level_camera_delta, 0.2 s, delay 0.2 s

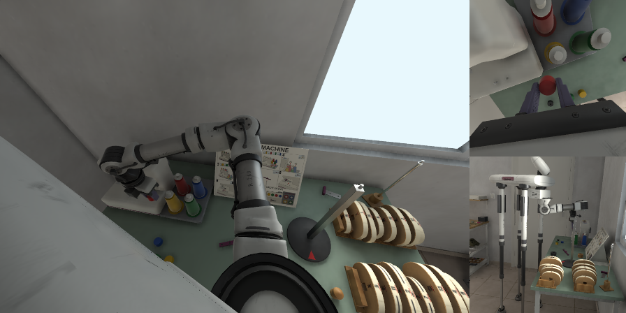R -327 545 318, 2 100 8, 95 1 -30, 32. Base. Head 29 46. Camera 1479, 0 72 70, 100 0 0

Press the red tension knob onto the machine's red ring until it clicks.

R459432553501500499485 B500500500
